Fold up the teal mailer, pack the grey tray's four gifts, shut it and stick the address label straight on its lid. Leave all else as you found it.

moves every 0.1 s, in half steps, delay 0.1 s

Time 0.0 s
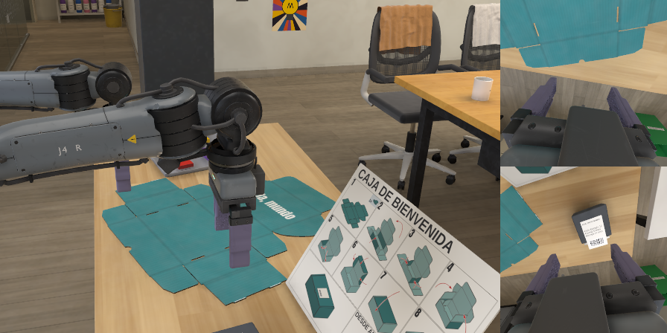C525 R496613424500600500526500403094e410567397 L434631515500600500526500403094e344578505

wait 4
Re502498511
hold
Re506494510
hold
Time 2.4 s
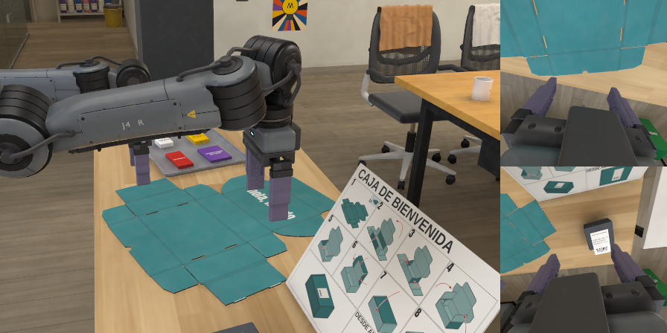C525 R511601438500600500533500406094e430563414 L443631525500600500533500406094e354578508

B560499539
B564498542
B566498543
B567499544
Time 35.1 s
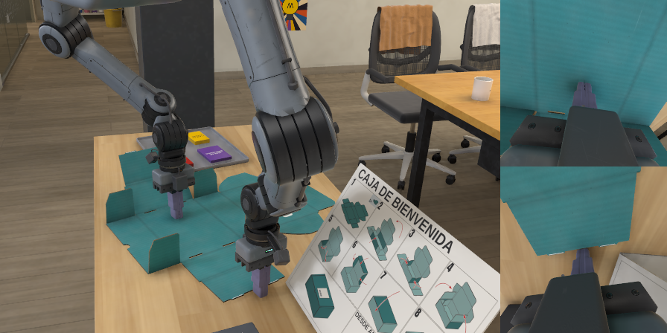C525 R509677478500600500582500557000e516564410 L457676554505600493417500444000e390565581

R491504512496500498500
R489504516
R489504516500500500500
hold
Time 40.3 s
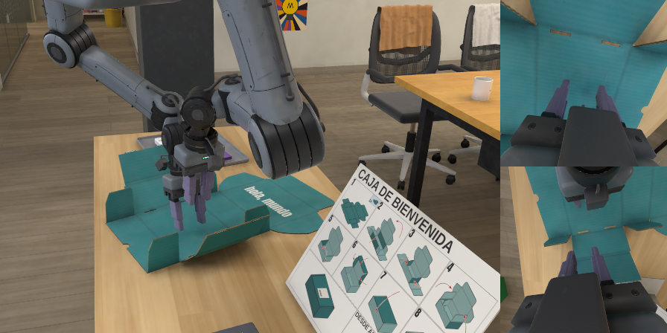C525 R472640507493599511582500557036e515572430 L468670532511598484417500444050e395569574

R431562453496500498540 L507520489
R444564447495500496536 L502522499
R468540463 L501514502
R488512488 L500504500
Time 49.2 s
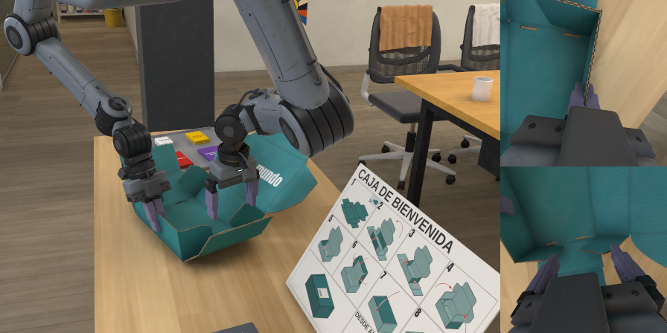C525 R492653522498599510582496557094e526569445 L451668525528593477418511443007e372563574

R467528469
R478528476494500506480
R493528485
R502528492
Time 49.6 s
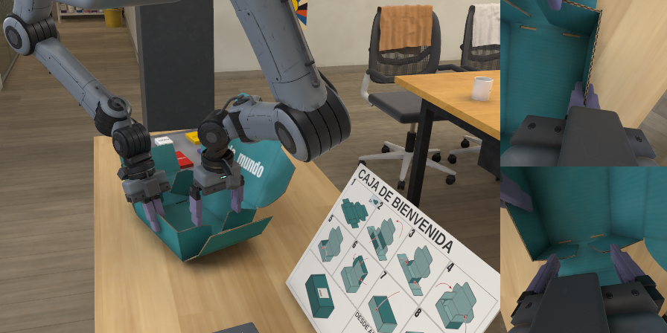C525 R484654517497599510582496557093e525569442 L450668525529593478418511443007e372563574

R506526494
hold
hold
hold
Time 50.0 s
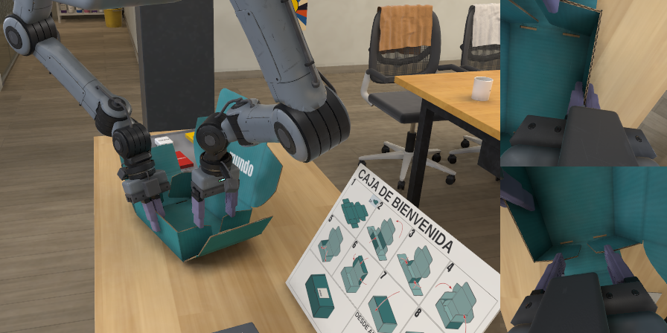C525 R483656517497599510582497557072e525569442 L451668525528593478418511443007e372563574

hold
L502500499500500500500
hold
hold
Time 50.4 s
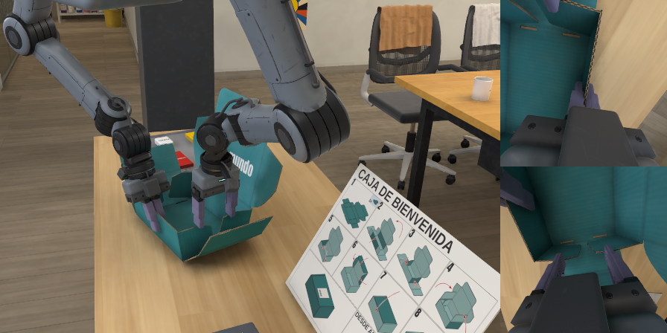C525 R483656516496599509582498558072e525570442 L451668525529593478418512443007e372563574

hold
L503500501500500500533
hold
hold
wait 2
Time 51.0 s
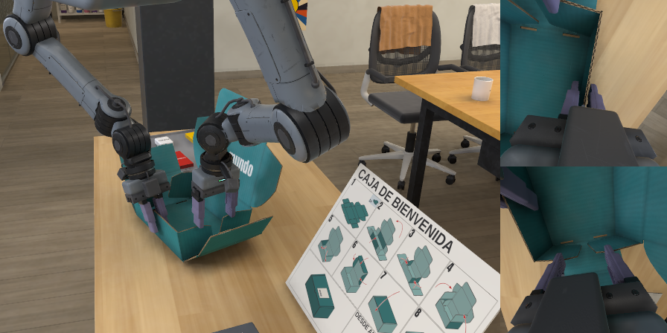C525 R483656516496599509582498558073e525570442 L451668525529593478418512443027e372563574

hold
L498488504498500504500
L489456513495500508500
L485430525493500511500
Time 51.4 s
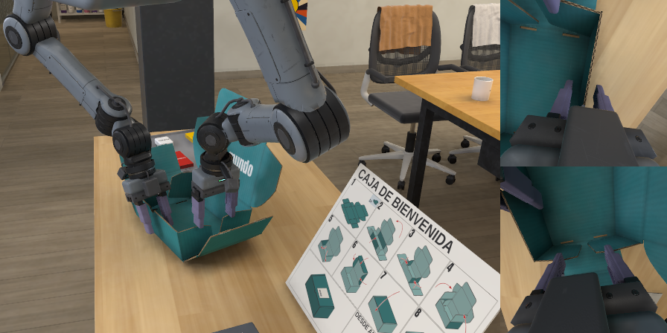C525 R483656516496599509582498558073e525570442 L450667525528593477418510443040e372562574

L482418532494500513500
L481420542494492513500
L475440560495472515500
L473458575496456516500
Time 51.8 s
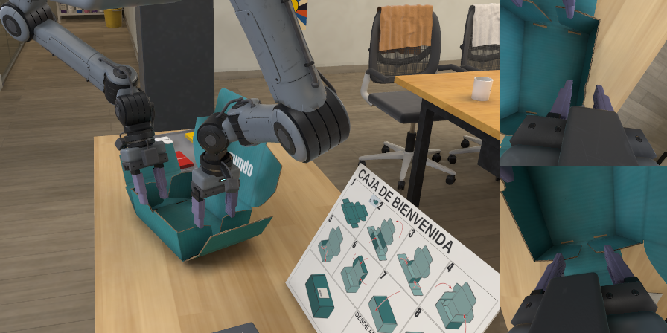C525 R483656516496599509582498558073e525570442 L446650532520594473419500441040e368555583

L472466580499450517500
L471470583499450517500
L471470583499450517500
L472470585499450517500
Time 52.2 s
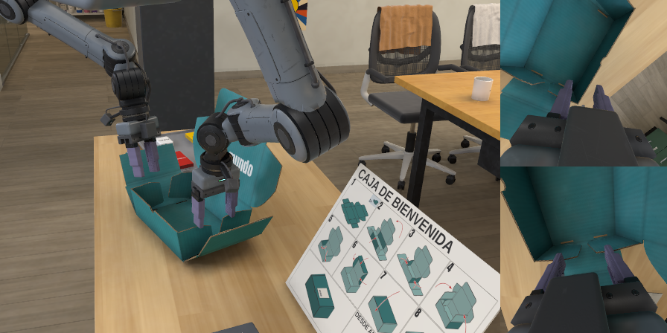C525 R483656516496599509582498558073e525570442 L440641549517596478446490416040e361545589

L470476586499450517500
L469482587498452515500
L466490591497452511500
L466498594496452509500
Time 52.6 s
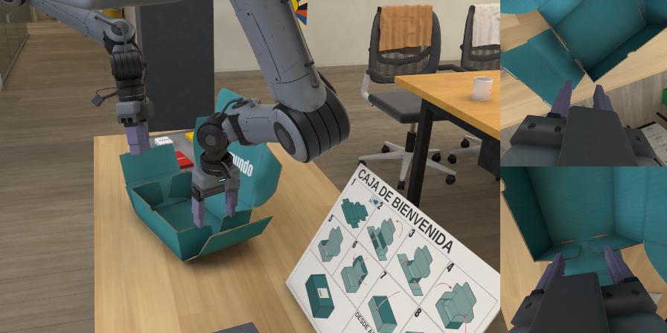C525 R483656516496599509582498557072e525570442 L433636568512598482483485403040e358535595

L466502594496452509500
L467504592496452509500
L466504594496452509500
L466508591498452508500
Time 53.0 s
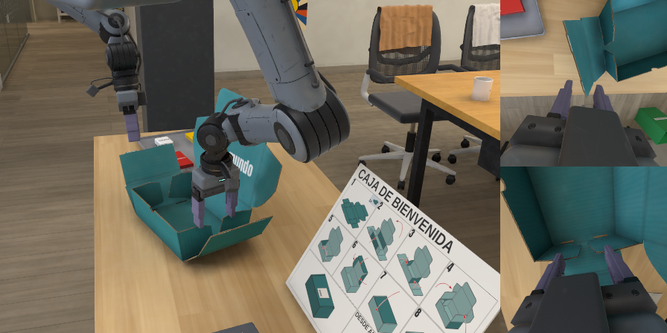C525 R483656516496599509582498557073e525570442 L425636589511598484521482404040e355526598

L469516587498452508500
L474532569495460508500
L486562542495480503500
L496588516496496498500
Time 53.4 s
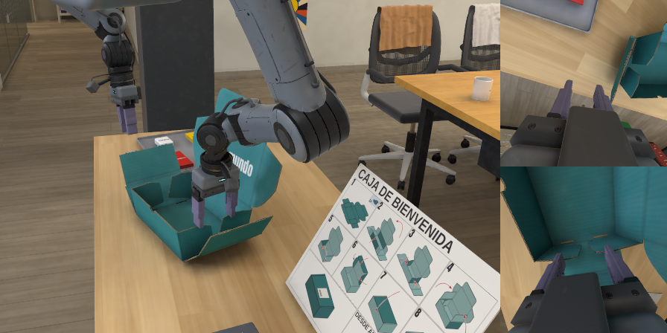C525 R483656516496599509582498557073e525569442 L418640607511598485554481418040e355525599

L502598503495500496500
L502582499
L503542501
L501510502
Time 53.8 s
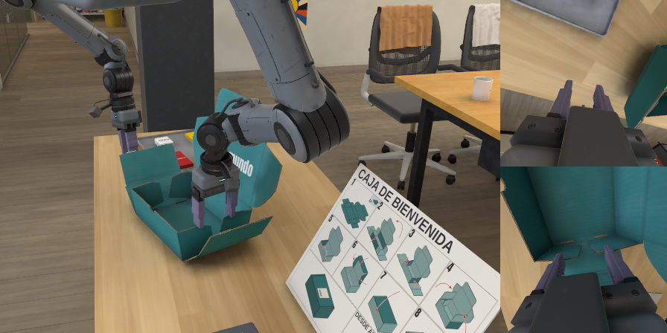C525 R483656516496599509582498557073e525570442 L417659609513597481555477420040e362540595

L501500502
L500500500500500500500
L510500489496500498500e503498505
L528502464488500491500
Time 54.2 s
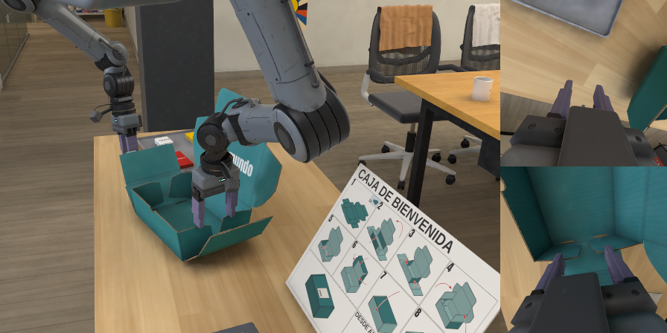C525 R483656516496599509582498558072e525569442 L417661609513597481555478420040e363541594

L543506443483500487516
L542510439483500487500
L539504448484500489526
L531490458484500489500
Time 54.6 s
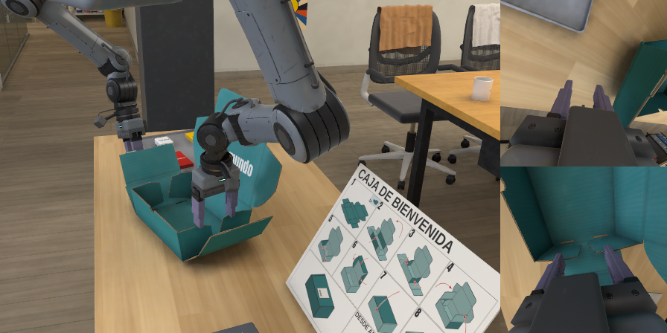C525 R483656516496599509582498557072e525570442 L425662599520594471553465423040e365544593

L530484461484500489500
L530492456485500490500
R510520497497500502479 L535498450485500490500
R510524497 L536496448485500490500
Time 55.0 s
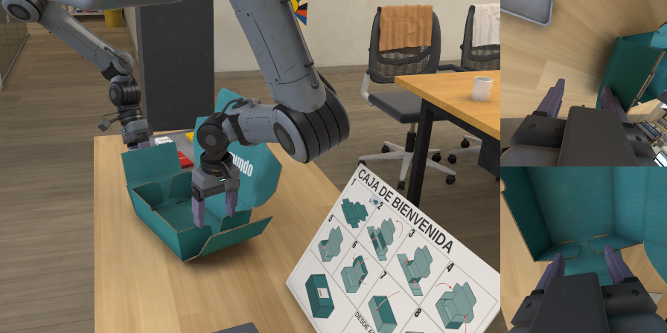C525 R483656516496599509582498557072e525570442 L431660589528588460549452428066e366546592

R508528498 L538490447487500489500
R508532498 L538488444489500493500
R508526498 L534492451492502495500
L518496475
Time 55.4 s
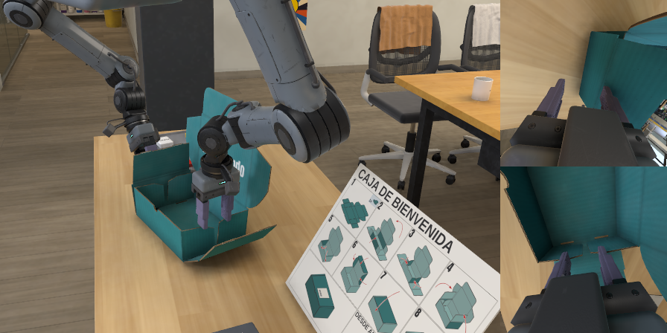C525 R483657516495599509582499558050e525570443 L439658577533581452546441433066e368550589

L506498494
hold
hold
L519498474500498500500
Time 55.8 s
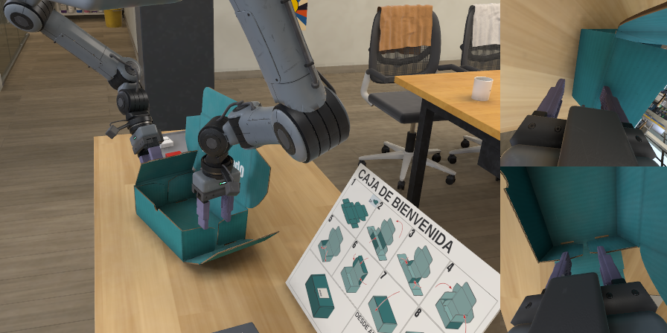C525 R483657516495599509582499558049e525570442 L442658574534580450545440434066e368551588

L536496452504498502500
L541498445510500505500
L535504446516502511500
L524512462528500516500
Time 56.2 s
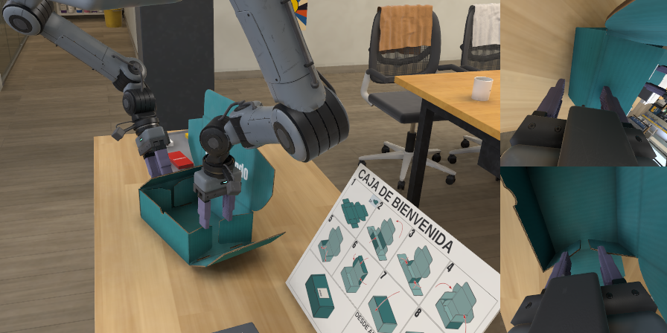C525 R484658517495599509582499558050e525570443 L448657566531584455547445431065e368553586

L516520481540498516500
L514526489547496511500
L514534496551496507492
L512540504553494503500e502520468
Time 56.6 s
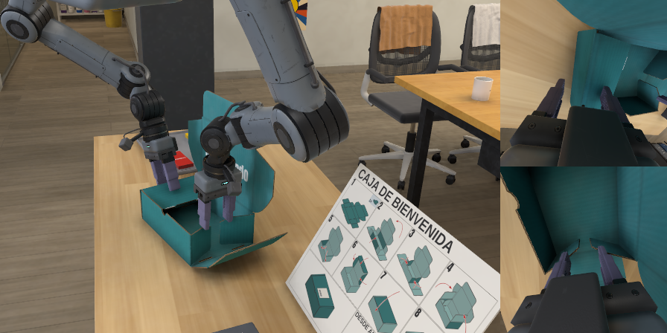C525 R484658517494600508582500558051e525570443 L451661563524596482552472420066e368556581

L507540512552492501480e509520473
L499538522546490498500
L496534524536492494473
L491526527527494495500
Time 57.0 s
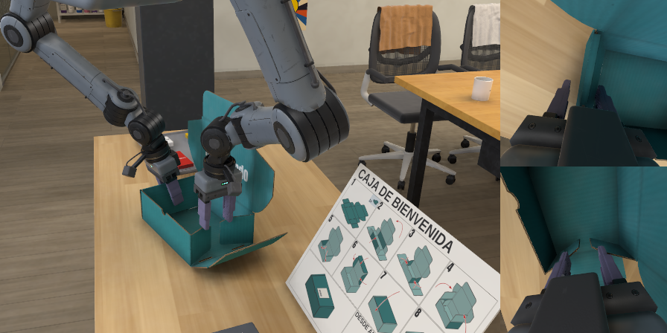C525 R484658517494599508582500558051e525570443 L453669565524596517557500418040e370561575

L491518524518496496482
L489508521507500496500
L482506528499502498479
L479506531496502498500
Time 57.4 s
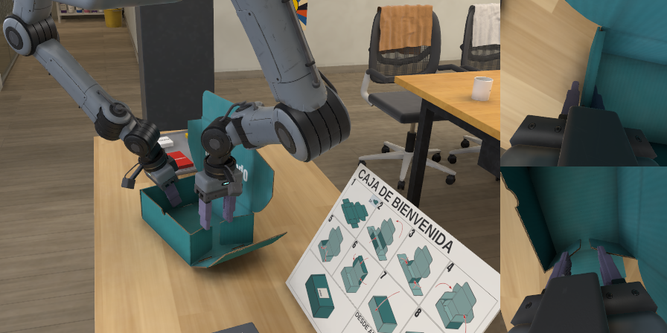C525 R484658517494599508582500557048e525570443 L453671567528592525558504419015e372562574

L481504523493502497500
L483504518
L483504515
L482502516
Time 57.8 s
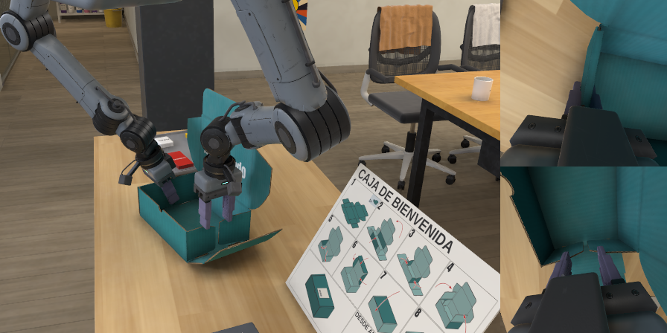C525 R484658517494599509582500558048e525570443 L452671569531593521557500418013e370560576

L481500519
L483498518
L488496512
L491498508
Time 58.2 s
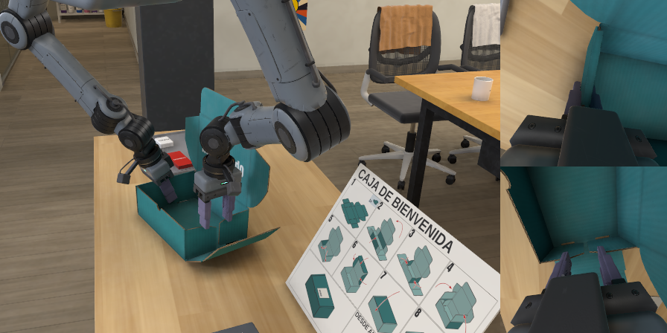C525 R484658517495599509582499558049e525570443 L450671571531593522557500418013e369559576

hold
hold
L492510507497502499505
L494520506
L495526503
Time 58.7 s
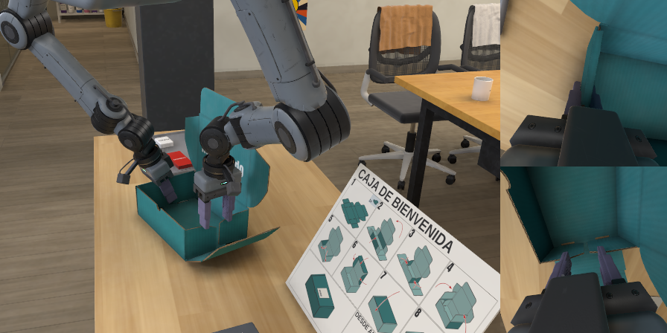C525 R484658517495599509582499557049e525569443 L450671571531593522557500418013e369559576

L495532503
hold
L495522503500502500505
hold
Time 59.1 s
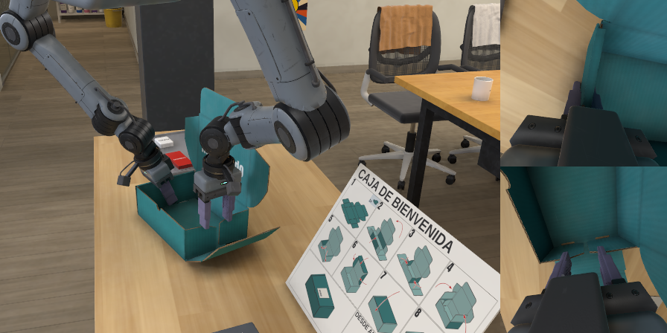C525 R484658517495599509582499557049e525569443 L450673571531593521557500418014e369560576

L495520503
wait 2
R502474492498500501500 L498514501
R500432493501500502495 L501508502500500500505
R501410497505494501495
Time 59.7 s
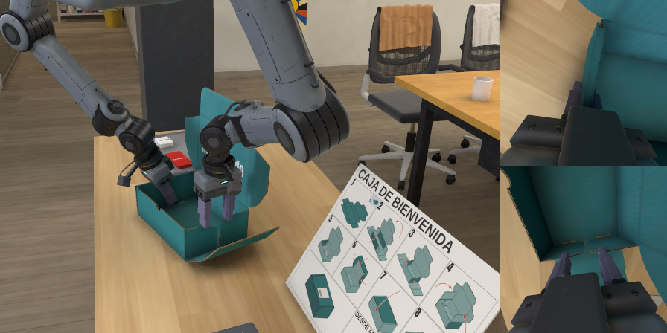C525 R484655516494599508582500557051e524570442 L450673571531593521557500418014e370560576

R506416491507486500500
R513446478507470500500
R516472469507454496500
R518484464509448495495
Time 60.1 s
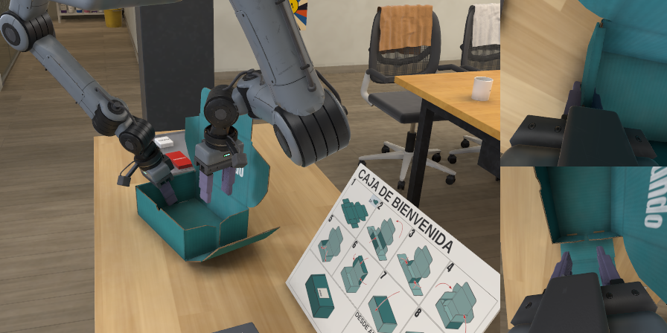C525 R485639514492599513574498567045e526569437 L450673571530593521557500418014e370560576

R517488459509448495500
R521490457509448495500
R520492460509446495500
R524494455509446495500
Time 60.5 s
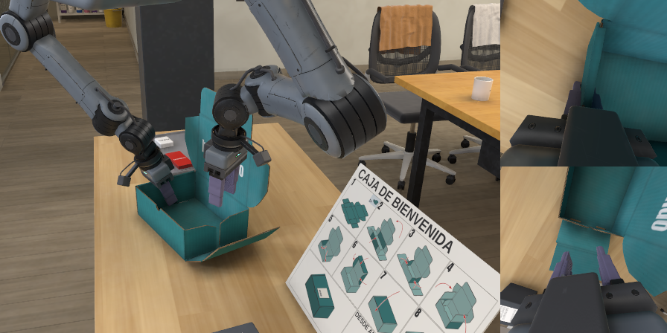C525 R489636505490598515542490590046e536561429 L450673571530593521557500418014e370560576

R528498450508448493500
R535506441506448491500
R540512438504446491500
R542514435504446491500
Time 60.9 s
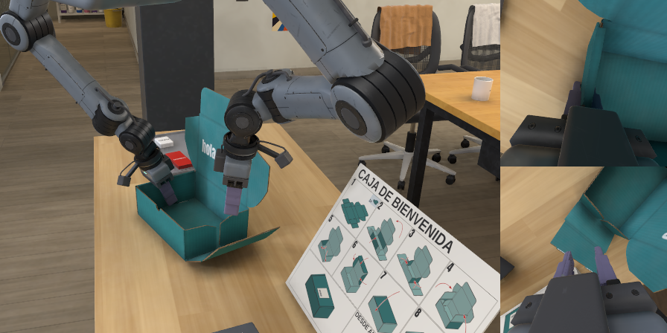C525 R495636494489598517502484599040e544550418 L450673571530593521557500418014e370560576

R541514437504448491500
R541516437504448491500
R538524444505450492500
R530546456506462494500
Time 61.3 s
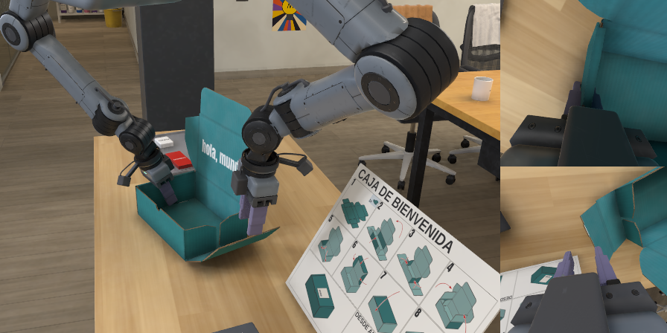C525 R504639480489598515461482591040e548539408 L450673571530593521557500418014e370560576

R518570472506478499500
R506588487505490501500e488526512
R502590499507496503500
R499556503
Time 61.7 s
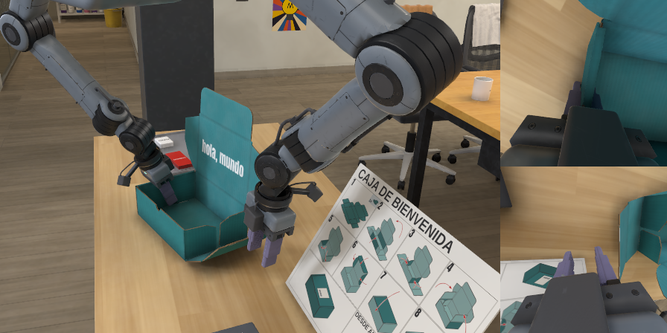C525 R509653473488598516444480580040e547539407 L450673571530593521557500418014e370560576

R500516500
L503506501
hold
R498500504502502499500
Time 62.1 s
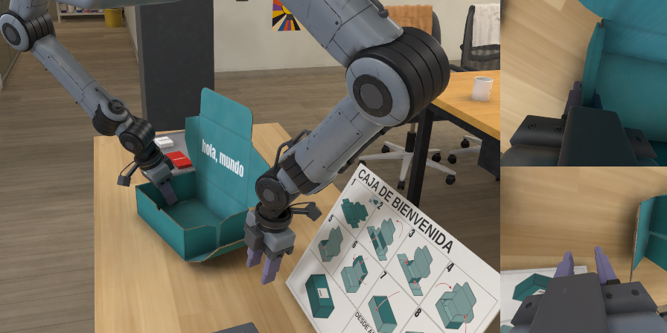C525 R508660473487597518444478580040e545542408 L450673571530593521557500418014e370560575

R487502517507502503500
R475504532512500509516
R476506538512500509500
R479508534511500507526
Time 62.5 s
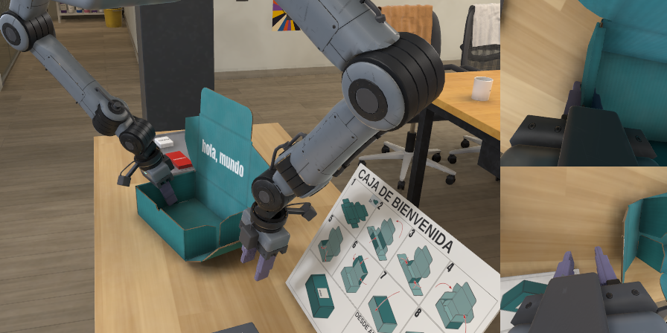C525 R505661478483596524445470578040e544544409 L450673571530593521557500418014e370560575

R479510534512500509500
R476508533512500509500
R475502539512500509500
R470496544514500508500
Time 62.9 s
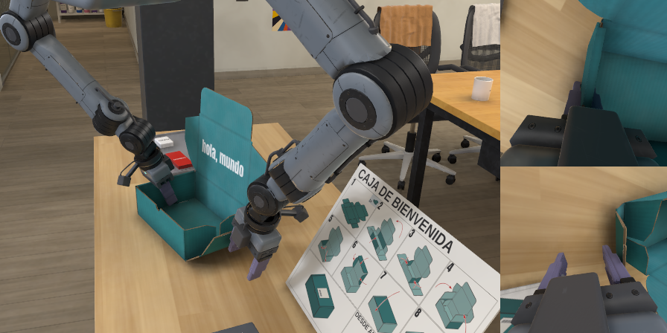C525 R499663486477592533448460575066e542548412 L450673571530593521557500418014e370560575

R468488548515500510500
R466484549515500510500
R467484550515500510500
R464484552513500511500
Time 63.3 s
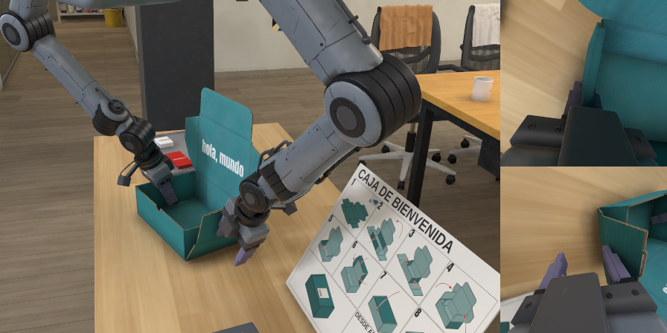C525 R492660497471585543451448570066e540551414 L450673571530593521557500418014e370560575

R463488555512500509500
R465490554509500506500
R479494534
hold
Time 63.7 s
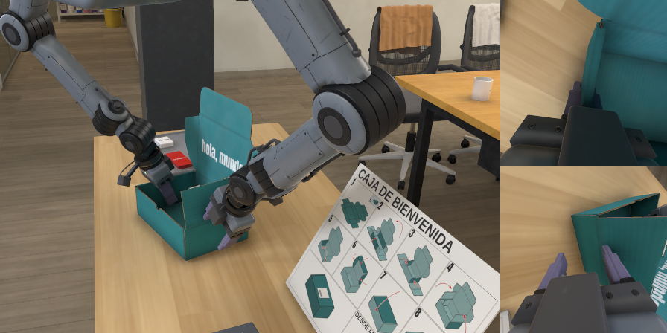C525 R484658508466580549454440566065e537556419 L450673571530593521557500418014e370560575

hold
hold
R485498525499500498500
R468496548496500498500
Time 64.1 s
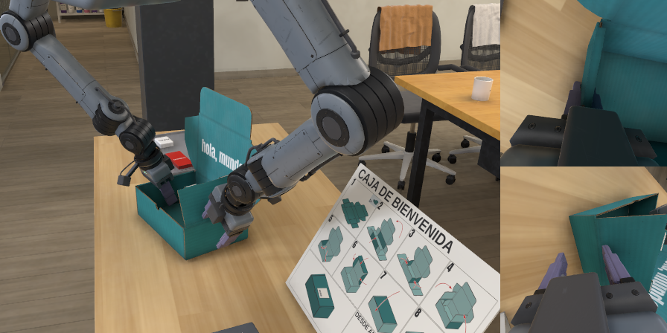C525 R484658508466580549454440566065e537557420 L450673571530593521557500418014e370560576

R462494556491500494500
R468498548486500488500
R483510529476500480500
R495518519468502470500
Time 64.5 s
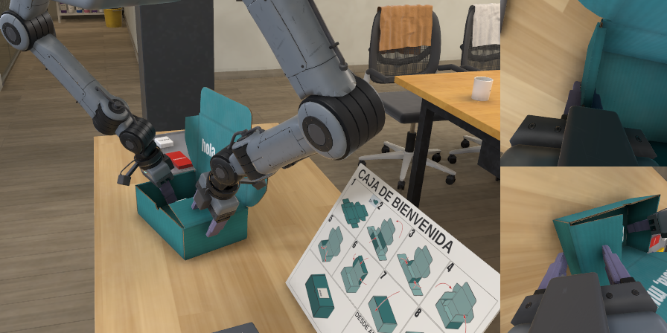C525 R477657519472586542450450571066e534562429 L450673572530593521557500418014e370560576

R507526515468502463500
R514532512471504459492
R522536510474506457500
R527538507478506457480
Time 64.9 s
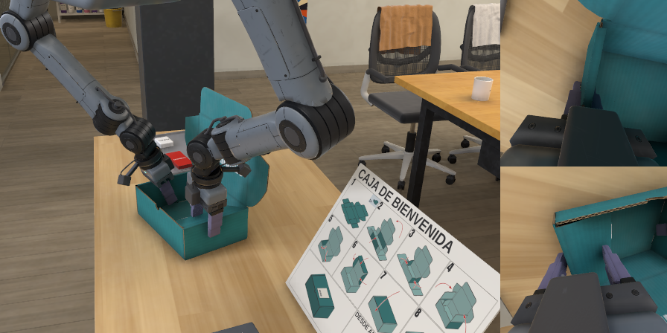C525 R478663523498598522443481580066e527569443 L450673572530593521557501418014e370560576

R529536498484506463500 L503506493
R529532494490506469472
R526526496495504477500
R517522501499502487490
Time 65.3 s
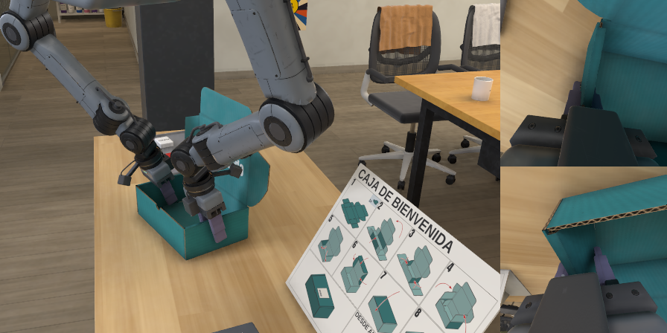C525 R484670521524596511444505583035e520571455 L450673572530593521558500418014e370560576

R516516495501502495481
R517514490504502500490
R518514487504500500490
R516514488504498500490
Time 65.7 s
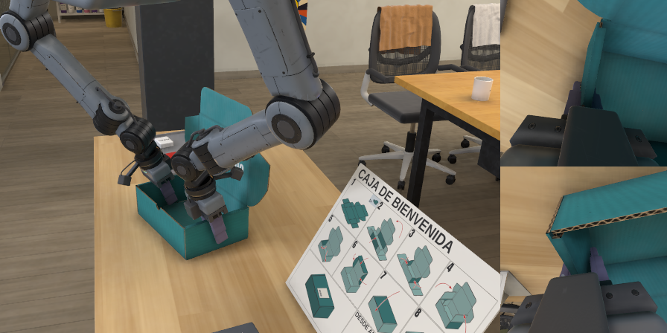C525 R485670521524596516443501582023e523570456 L450673572530593521558501418014e370560576

R516514488501500497490
R517514485498500497490
R517512482495500496490
R518510480494500494491
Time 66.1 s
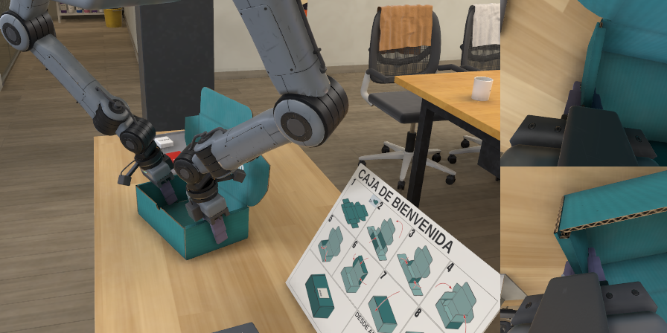C525 R485670521522596520443496582017e526568455 L450673572530593521558500418014e370560576

R516508481494502494491
R516506483
hold
R512506488495500496500
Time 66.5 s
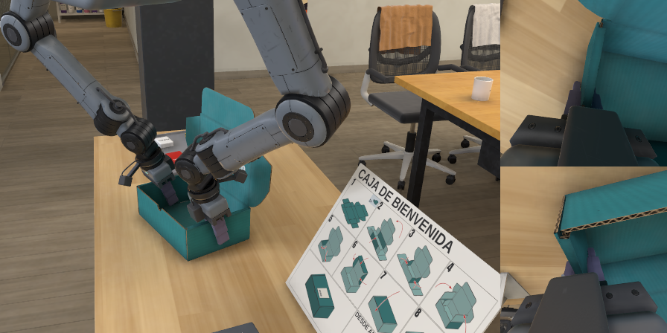C525 R486670520523596519443498582016e527568454 L451673571530593521558500418014e370561575

hold
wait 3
R510514489
R510520489
R511522487
